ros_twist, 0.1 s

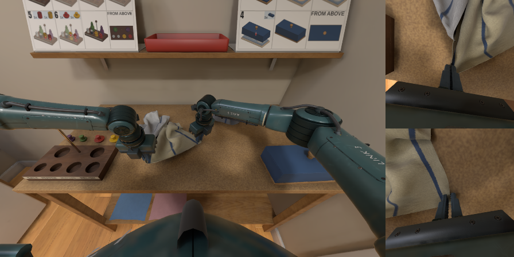R 555 -30 56, 11 10 -99, 66 -75 0, 8. L 409 178 107, 18 0 -98, -1 -100 -1, 2. Base. Head 0 41. Camera 113 0 512, 75 0 -66, 0 -100 0

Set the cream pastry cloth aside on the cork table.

right_twist: {linear: {x: 0.000, y: 0.000, z: 0.030}, angular: {x: 0.00, y: 0.00, z: 0.00}}
right_gripper: {position: 0.008}
left_twist: {linear: {x: 0.000, y: 0.000, z: 0.000}, angular: {x: 0.00, y: 0.00, z: 0.00}}
left_gripper: {position: 0.001}
cmd_vel: {linear: {x: 0.000, y: 0.000}, angular: {z: 0.00}}
head: {pan: 0.00, tilt: 0.00}
